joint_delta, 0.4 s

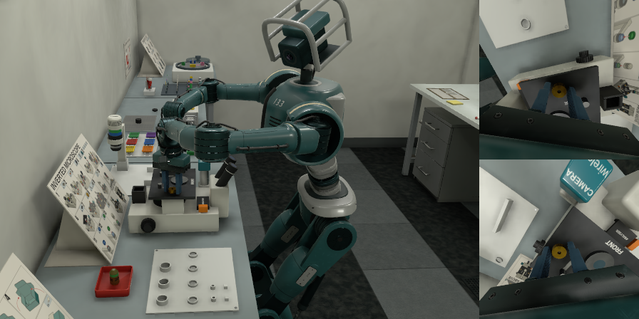R joints 83 30 -87 100 84 -91 -160, 453 -92 159, 1 0 -100, -76 65 0, 33. L joints 96 27 -102 98 95 -80 134, 452 78 160, -1 -1 -100, 90 -44 -1, 33. Torso joints 380. Base. Camera 367 1456 847, -8 -92 -39, -100 8 3

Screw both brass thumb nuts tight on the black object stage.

R500500500500500500502482 L500500500500500500500482 B500500500
